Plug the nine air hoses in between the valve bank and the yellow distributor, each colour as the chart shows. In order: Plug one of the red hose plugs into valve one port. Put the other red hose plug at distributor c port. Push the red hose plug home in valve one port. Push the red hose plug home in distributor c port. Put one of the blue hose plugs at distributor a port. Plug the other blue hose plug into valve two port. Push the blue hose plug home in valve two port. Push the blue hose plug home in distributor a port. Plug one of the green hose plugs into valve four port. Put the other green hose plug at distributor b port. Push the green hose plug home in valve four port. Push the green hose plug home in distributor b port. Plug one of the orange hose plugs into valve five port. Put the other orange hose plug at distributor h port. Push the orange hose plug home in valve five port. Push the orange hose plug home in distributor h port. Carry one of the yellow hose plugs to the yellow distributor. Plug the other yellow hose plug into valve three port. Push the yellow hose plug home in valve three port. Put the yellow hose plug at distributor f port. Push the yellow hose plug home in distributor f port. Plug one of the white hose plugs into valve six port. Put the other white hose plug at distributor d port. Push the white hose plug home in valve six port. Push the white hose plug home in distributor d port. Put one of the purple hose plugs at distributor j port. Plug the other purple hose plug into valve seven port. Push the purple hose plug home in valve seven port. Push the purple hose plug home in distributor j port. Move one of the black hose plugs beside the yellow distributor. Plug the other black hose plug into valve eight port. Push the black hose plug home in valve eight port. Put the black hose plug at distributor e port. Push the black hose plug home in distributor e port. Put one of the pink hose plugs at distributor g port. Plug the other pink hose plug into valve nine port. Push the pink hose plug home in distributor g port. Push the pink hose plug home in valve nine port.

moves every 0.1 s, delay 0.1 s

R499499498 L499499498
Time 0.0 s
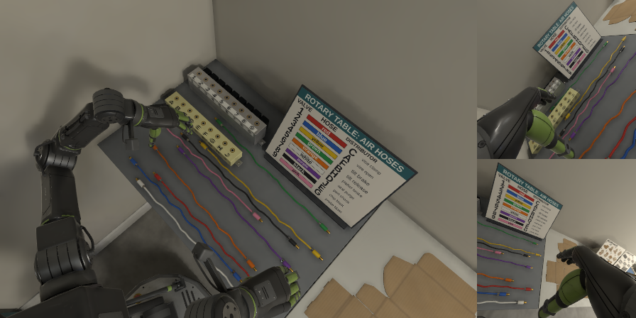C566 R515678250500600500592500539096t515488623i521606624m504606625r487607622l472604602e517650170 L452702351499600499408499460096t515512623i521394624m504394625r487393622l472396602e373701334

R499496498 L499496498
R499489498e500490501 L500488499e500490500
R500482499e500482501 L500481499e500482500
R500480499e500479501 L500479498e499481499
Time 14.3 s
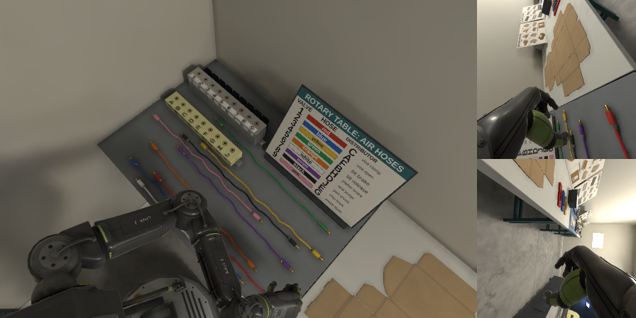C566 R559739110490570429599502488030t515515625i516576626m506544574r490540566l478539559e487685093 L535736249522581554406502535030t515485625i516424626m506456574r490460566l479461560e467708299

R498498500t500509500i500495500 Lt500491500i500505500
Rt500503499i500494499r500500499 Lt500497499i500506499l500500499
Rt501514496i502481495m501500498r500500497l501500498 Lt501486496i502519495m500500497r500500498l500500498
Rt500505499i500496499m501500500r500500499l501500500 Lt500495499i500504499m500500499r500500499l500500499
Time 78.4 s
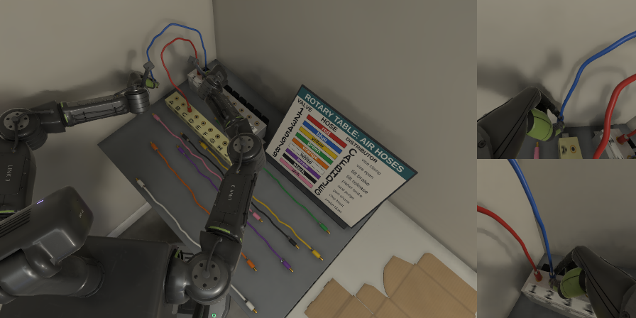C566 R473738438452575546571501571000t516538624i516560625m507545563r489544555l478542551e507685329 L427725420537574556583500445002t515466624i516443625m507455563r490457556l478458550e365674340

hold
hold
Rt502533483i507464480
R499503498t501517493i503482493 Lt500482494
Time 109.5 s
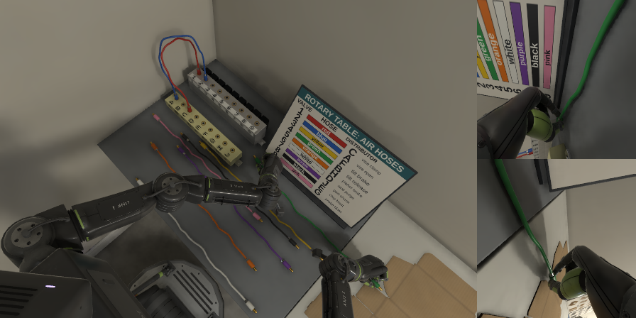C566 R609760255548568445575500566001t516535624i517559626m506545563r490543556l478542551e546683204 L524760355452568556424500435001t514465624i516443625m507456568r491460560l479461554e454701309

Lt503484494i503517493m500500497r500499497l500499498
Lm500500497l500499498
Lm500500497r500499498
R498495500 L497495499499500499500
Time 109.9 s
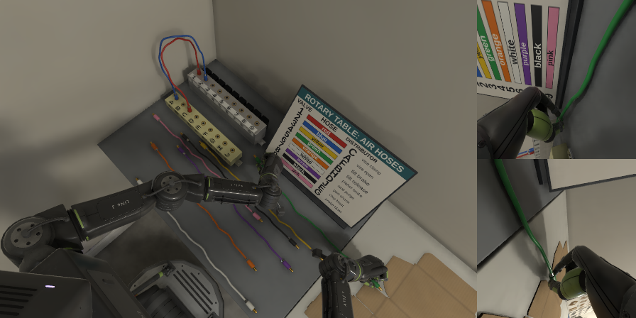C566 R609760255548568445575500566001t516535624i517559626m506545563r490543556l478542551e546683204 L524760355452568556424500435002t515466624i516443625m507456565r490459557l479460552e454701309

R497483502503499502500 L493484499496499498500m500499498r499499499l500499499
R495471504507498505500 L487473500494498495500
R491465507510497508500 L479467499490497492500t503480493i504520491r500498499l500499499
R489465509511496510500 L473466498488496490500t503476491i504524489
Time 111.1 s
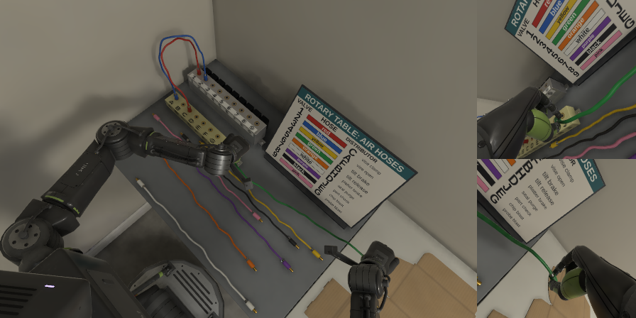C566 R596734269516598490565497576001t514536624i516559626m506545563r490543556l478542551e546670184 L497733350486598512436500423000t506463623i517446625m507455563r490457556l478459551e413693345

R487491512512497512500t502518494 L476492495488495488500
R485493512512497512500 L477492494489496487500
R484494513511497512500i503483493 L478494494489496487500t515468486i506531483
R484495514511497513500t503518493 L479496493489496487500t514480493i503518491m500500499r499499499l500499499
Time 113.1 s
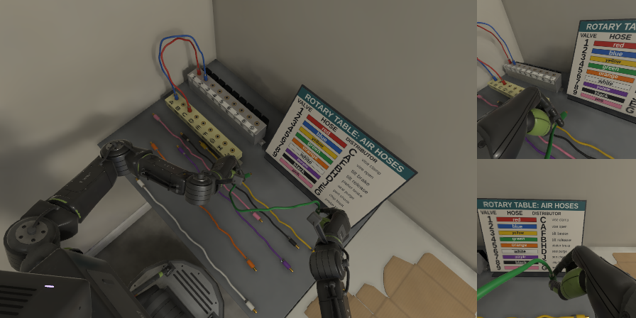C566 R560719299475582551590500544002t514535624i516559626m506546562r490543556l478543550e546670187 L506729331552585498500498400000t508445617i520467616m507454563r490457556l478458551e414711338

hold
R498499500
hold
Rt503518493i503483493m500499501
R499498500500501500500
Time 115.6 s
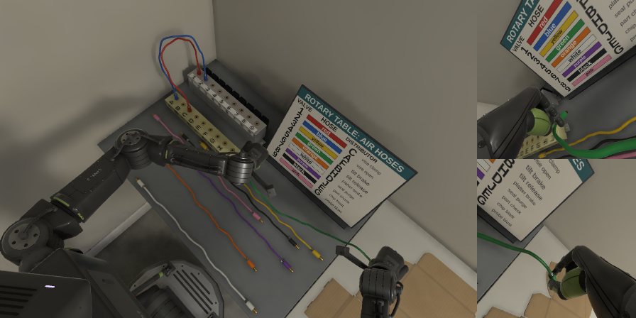C566 R602734262517597483571500570001t516536624i517559626m506545563r490543556l478542551e546667185 L515734343481597516435500424000t508445617i520467616m507454563r490457556l478458551e433692335

R507515489489500489500 L512513499510505510500
R505516490488502489500 L514515498511504510500t508500501i499497502
R504517492488502489500 L513517498512503511500t509496499i500501500
R504518493489502488500 L512519498512503511500t510493497i501503498
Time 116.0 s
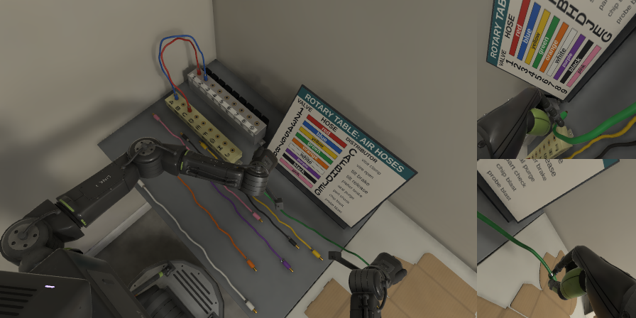C566 R606741257532589467571501570001t516536624i517559626m506545563r490543556l478542551e546669190 L521741343467589532430499429000t508445617i520467616m507454563r490457556l478458551e445693325

R503520493489502488500e502517517 L511520498512502510500t510490495i502507496
R501521494488502489500 L509521498512502510500t510487493i502509493
R501520496489502490500 L507519498511502509500t510484490i503511491
R500515498491501492500 L504515498509501507500t509485491
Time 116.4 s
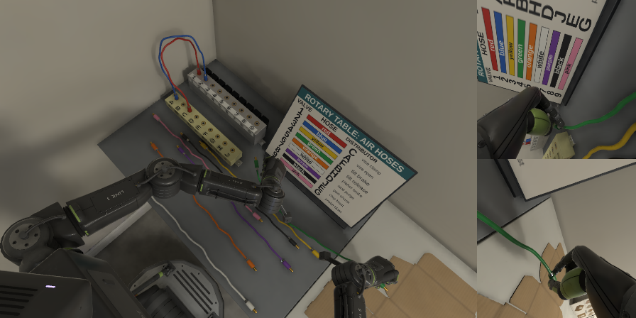C566 R608749254544577453573500568001t517536624i517559626m506545563r490543556l478542551e547675195 L525749343455577546428499431000t509444616i520468616m507454563r490457556l478458551e453696314

R498509500494500495500 L500510499506501504500i502509494
R498502500498500497500 Lt509487493
Lt505519510i496479512m500503512r500502511l501503509
Lt504520510
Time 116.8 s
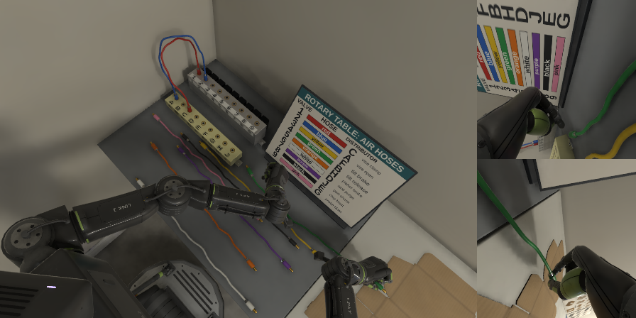C566 R609754253549568446574500568001t517536624i517559626m506545563r490543556l478542551e546678200 L526754343450568553427500432000t511442615i521470615m507454563r490457556l478458551e457699305

Lt505516508i497482508
Lt505510505r500500502
Lt506508504
Lt506509503i499490504
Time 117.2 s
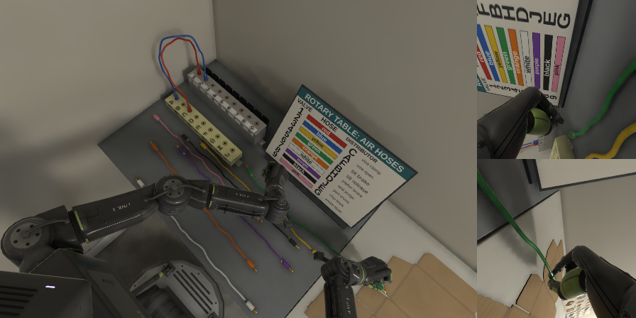C566 R609754253550568446574500568001t517536624i517559626m506545563r490543556l478542551e546678200 L526754343451569553427500432000t508452621i519459622m507457574r490459566l479461559e457699306

hold
Lt506508502
Lt506507502i500491503
Lt505506502i500492503m500500499
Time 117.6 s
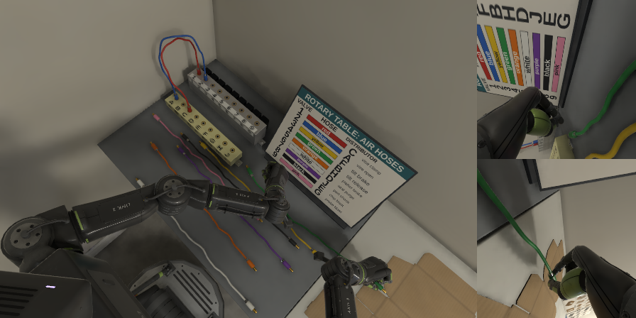C566 R609754253549568446574500568001t517536624i517559626m506545563r490543556l478542551e546678200 L526754343451569553427500432000t508453621i519459622m507457574r490460566l479461559e457699306

Lt505503501i501494502m500500498r500500499l500499499
Li501494503m500500497r500500497l500500498
Lm500500497l500500497
R498499500 L496499500500502500500t504505502i501493503l500500498
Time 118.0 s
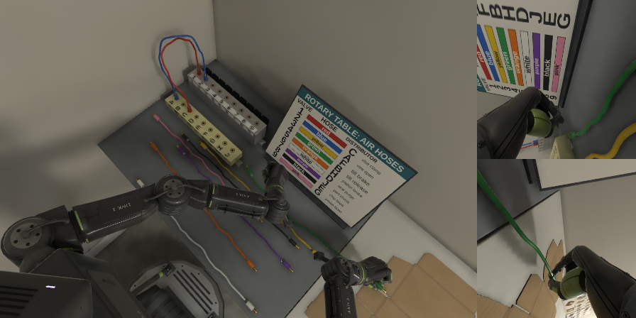C566 R609754253549568446574500568001t517536624i517559626m506545563r490543556l478542551e546678200 L526754343451569553427500432000t509453621i520458622m507457572r490460564l479461558e457699306

R498501500 L491500502500505500500t503511502i500488504m500500501r500500501l501500500
R498503501e500509501 L486501504500507500500t503518503i500479505m500500503r500500502l500500502e482507526
R498505501e500512500 L482502505500510501500t502519503i499476504e476509530
R498506500e499509500 L480502505500512501500t502513502i498481502r500500502
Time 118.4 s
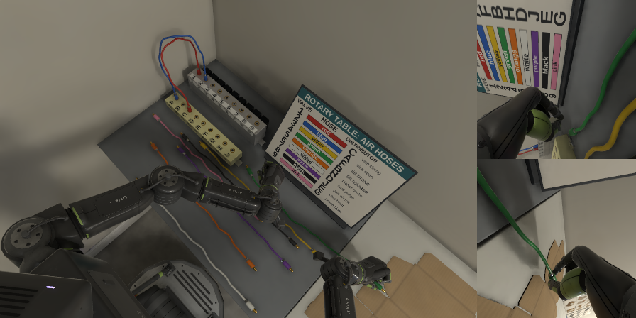C566 R609756253549568446574500568001t517536624i517559626m506545563r490543556l478542551e546681200 L522754344457568559420500441004t511468623i520442628m507457573r490460565l479461558e449701317

R499506500 L479502505500512500500t502505500i498489499l500500501
R498506500 L481502505500511500500i498497498
R498504500 L486502504500509501500t502500500
R498502500 L491501502500506501500i498501499
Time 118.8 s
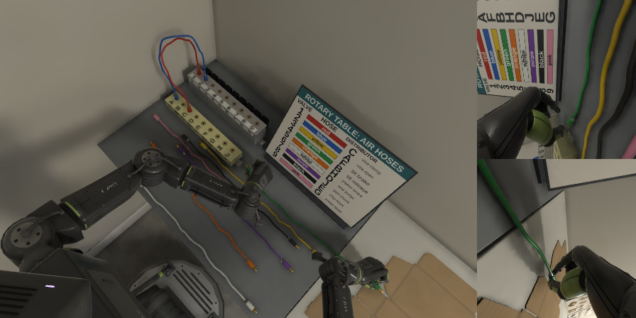C566 R609759253549568446574500568001t517536624i517559626m506545563r490543556l478542551e546683200 L515755347467568566411500455013t513473623i517433626m507457574r490460566l479461559e438701328

L495499501
hold
hold
Lt501500501i499500500
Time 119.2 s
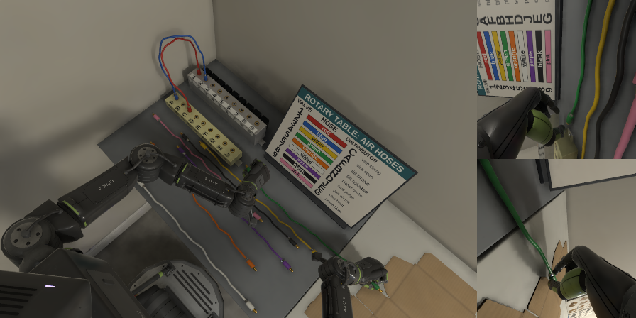C566 R609759253549568446574500568001t517536624i517559626m506545563r490543556l478542551e546683200 L514755347468568566410500457013t514473624i516433625m507457574r490460566l479461559e437701330

L498503501499500499500t501499500i499502499
L497511505499501499500t502491498i501510497m500500499r500500498l500500499
L496515506t501497500i500503500m499500500r499500500l501500500
L497513504t501491498i501508498m500500499r500500498l500499499
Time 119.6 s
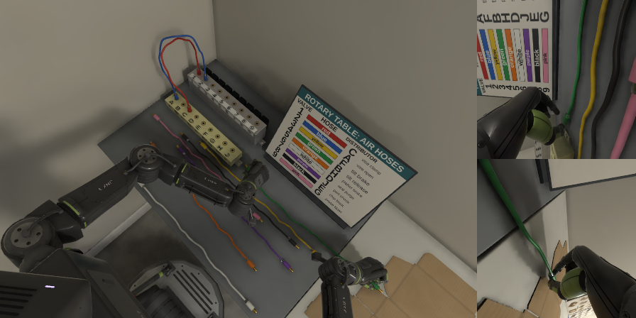C566 R609759253550568446574500568001t517536624i517559626m506545563r490543556l478542551e546683201 L514760349469569566409500458005t515468623i516439624m507457573r490460565l479461559e435703330

L498510501t500503501i499496501m500500501r500500501l500500501
L499507499i499496501
L499504499t500505502
Lt501505501i499494502
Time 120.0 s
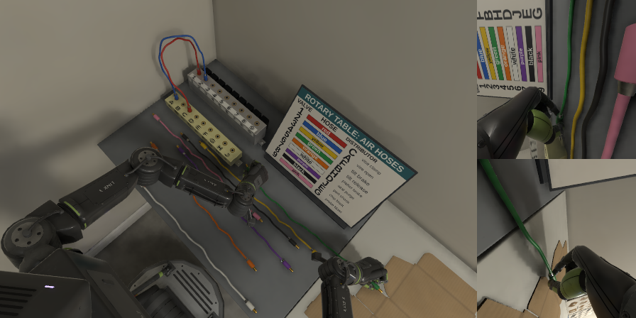C566 R608759253550568447574500568001t517536624i517559626m506545563r490543556l478542551e546683201 L513762349469568566409501457006t514469624i516439624m507457574r490460566l478461560e436705329

L498504500t501504501i499494502
Li499493502
Lt502503501i499492502
L498503499t501495500i500501501
L499502497t501494500i500502501
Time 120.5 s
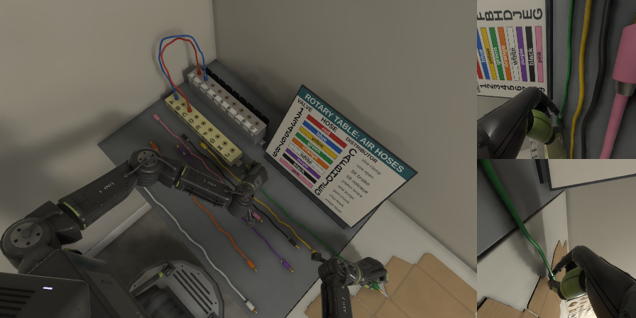C566 R608759253550568446574500568001t517536624i517559626m506545563r490543556l478542551e546683201 L513762349469568567409501458009t514472625i515438625m507457574r490460566l478461560e436705329

L499501496t501493500i500504501
Lt501494500i501506500
Lt501499500
Lt502487495i503515494m500500499r500500499l501500499
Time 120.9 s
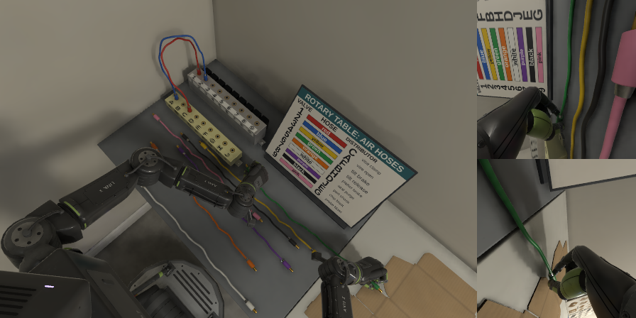C566 R609759253550568446574500568001t517536624i517559626m506545563r490543556l478542551e546683201 L514762348469568567410501457003t514466625i515440627m507457574r490460566l478461560e436705329

L499501497t504473488i506528486m500500497r500500497l501500497
L499499495t505462480i508538477
L500495493m500500497r500500497l501500497
L501491494i508536479m500500497r500500497l501500497
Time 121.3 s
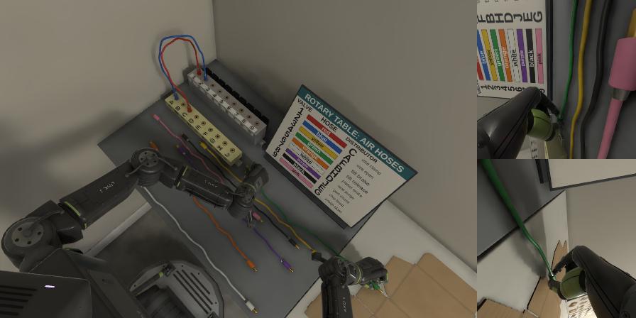C566 R609759253549568446574500568001t517536624i517559626m506545563r490543556l478542551e546683201 L514762347469568566409500458000t514464624i516442625m507457571r490460563l479461557e436705328

L500490497t505469486i506531484m500500497
L499494498t504477491i504524489m500500497r500500497l500500498
Lt504483494i503518493m500500497r500500497l500500498
Lm500500497l500500498
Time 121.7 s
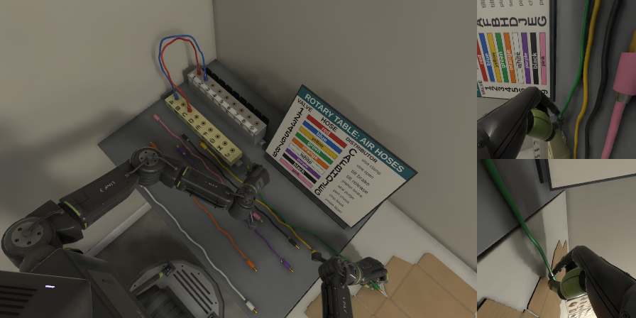C566 R609759253549568446574500568001t517536624i517559626m506545563r490543556l478542551e546683200 L514759346469568566409500458000t514465624i517442626m507457568r490460560l479461554e437704328

Lm500500497r500499497l500499498
hold
Lm500499498l500499499
Lm500499498r499499499l500499499
R498495501 L498495500
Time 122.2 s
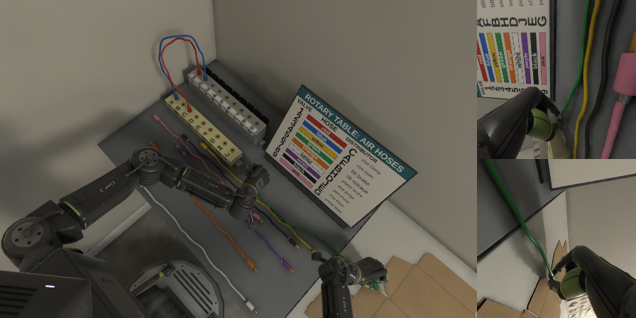C566 R609759253549568446574500568001t517536624i517559626m506545563r490543556l478542551e546683200 L514759346469568566409500458001t514465624i516442626m507456564r490459557l479460551e437704328

R497484502500499500500t501518493 L496484501500497500500
R494472504501498501500 L492472502499493499500r500498499l500499500e501486505
R488464508503497502500 L484464503497489498500e498482509
R482461513504496503500 L476462505495487497500t504479492i504520491
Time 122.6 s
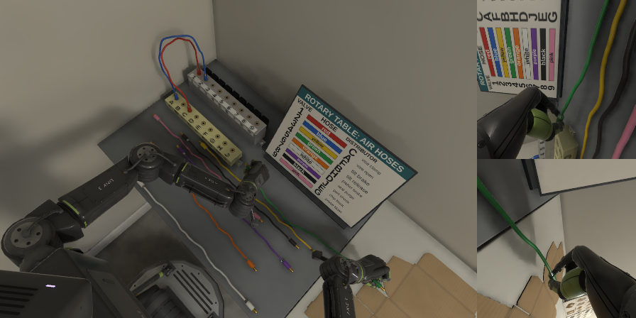C566 R606749256550570450571499570001t516536624i517559626m506545563r490543556l478542551e547678197 L511749346464570561414500449001t515465624i516442626m507455563r490457556l478459551e436699331

R479465516505496505500i502482493 L471466508493486495500t504475490i505524489
R480472517506496507500t502522491i502478491 L469473509492487494500t504472487i504528486
R482478516507495509500t502518493i502482493l501500500e499487493 L471479508492488493500t505468485i504531484
R483482515508496510500i503483494 L474482506491488492500t506465482i507534481m500499500
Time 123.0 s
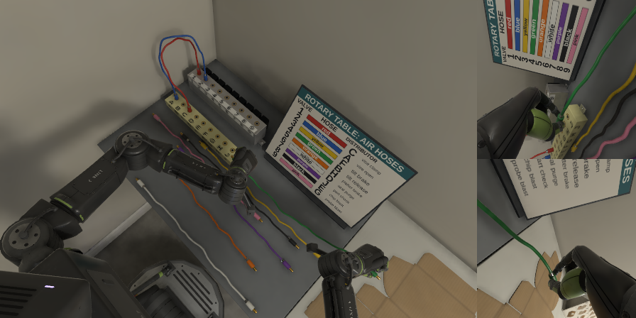C566 R598737263545580460566500575001t516536624i516559626m506545563r490543556l478542551e546671193 L498737349461580546425502434001t515465624i516442625m507456563r490457556l478458551e426695338

R485485512509497510500 L478485505491489491500t506463481i507536479
R487488509510497510500 L481489504491491490500
R490491507510497511500t501517494i502482493 L484491503490492489500t506468484i507532483
R492492506509498512500 L487492503490493488500t505475489i504525488m500500499l500499499
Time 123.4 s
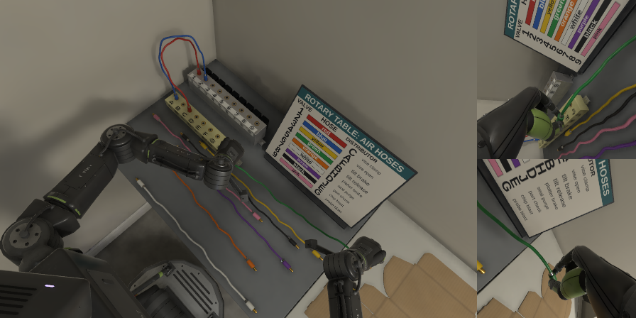C566 R592733268533591474563500578001t516536624i517560626m506545563r490543556l478542551e546670188 L491732350469591528436502423001t514464624i516442625m507455563r490457556l478458551e416696343

R492493506510499512500 L488494502490496488500t504483494i503517493r500499499
R492494506510499513500 L489494502490498487500e474503507
R493495505510499513500 L490495502490498487500i502518493e474503506
R493496505511499513500 L491496501490498487500l501501501e472505505
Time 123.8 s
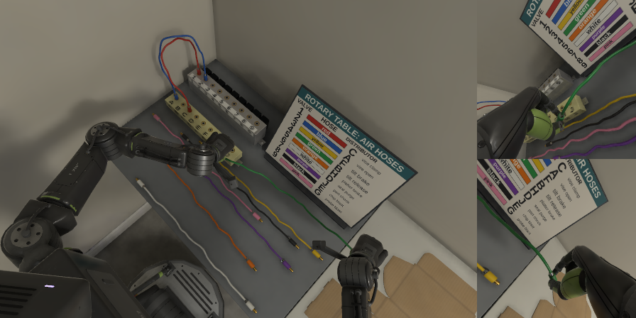C566 R588731272515598488561500579001t516536624i517559626m506545563r490543556l478542551e546670184 L487731351487598513440503420002t515465624i516442626m507455562r490456555l478457550e405698346

R492497505511499513500 L491498500490499486500
R491497506510499513500 L492498499490499486500
R490498507510499513500 L493498499490498487500m500500501r500501501
R490498507510499513500 L495499499490498487500
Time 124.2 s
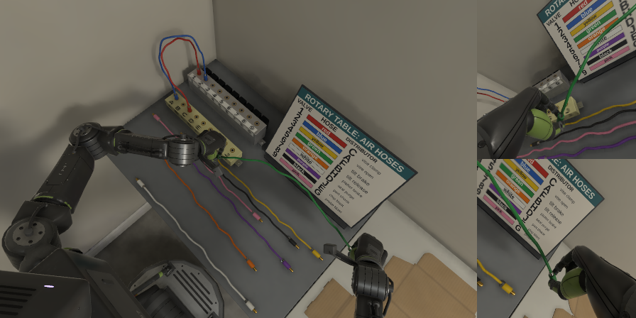C566 R584730275494600504560500580001t516536624i517559626m506545563r490543556l478542551e546673182 L485730350508600498443503418002t516465624i516442626m507455562r490456555l478458551e393701346

R490498507510499513500 L496499498490498486500
R489499508511499513500e500506500 L497499496490498486500
R487500509511499513500 L498499495490499487500
R484499510509501512500 L502499493491497487500
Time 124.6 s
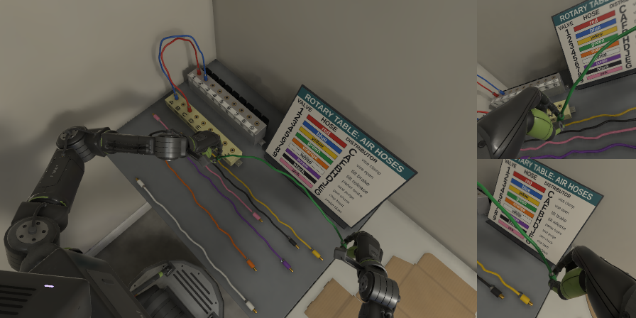C566 R580730279477596518559500581001t516536624i517559626m506545563r490543556l478542551e546675181 L485730348526595486445503416002t516465624i516442626m507455563r490457556l478458551e385704345

R478497512507507508500 L512496488494492489500
R474495513506512505500 L520494483497488492500
R473494512505513504500 L524493480498487493500t502481493i504519492
R473494512504513504500 L524493479498487493500t501482494i503518493e534510494
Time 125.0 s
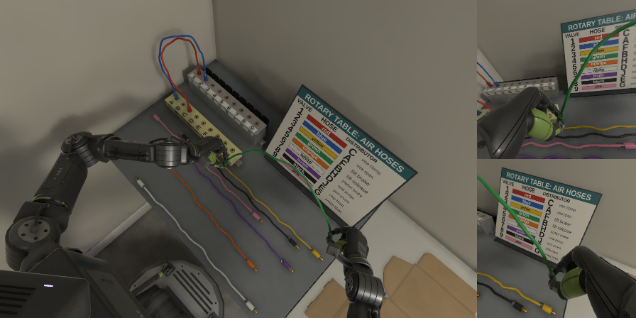C566 R568729285469590532570499571001t516536624i517559626m506545563r490543556l478542551e545676179 L493728342544588484460504408002t516465624i517442626m507455563r490457556l478458551e390710343

R472494513504514504500i502481492 L523492480497486493500
R473495513504513503500i502482493 L521492482498487493500
R478495511504510503500i503481493 L517495486499490495500t503482493
R485496507503507502500t502520492i504480492 L511496490499493497500
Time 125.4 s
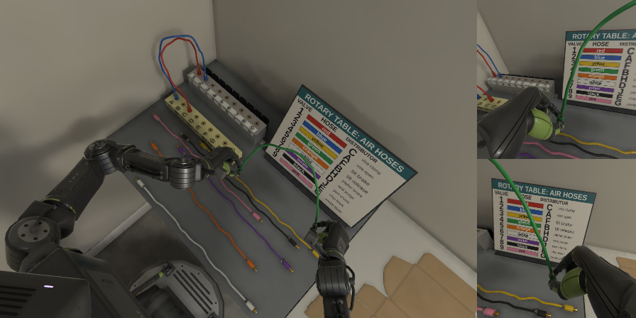C566 R558727291472586543582499557001t516536624i516559626m506545563r490543556l478542551e545675180 L504725334555583491478504402002t515465624i516442626m507455563r490457556l478458551e404714339

R492497503t502518493i503481493 L505497495499497498500
Rt502517494i502482493 L500498498500499499500
L498499500
hold
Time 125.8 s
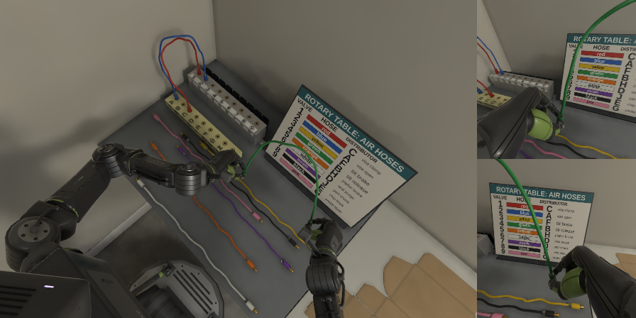C566 R556726292472585545584499555001t516536624i517559626m506545563r490543556l478542551e546675180 L505725333557582492482503402002t515465624i516442626m507455563r490457556l478458551e406715338

R499499500
hold
R499500500 L499500500
R499500500
hold
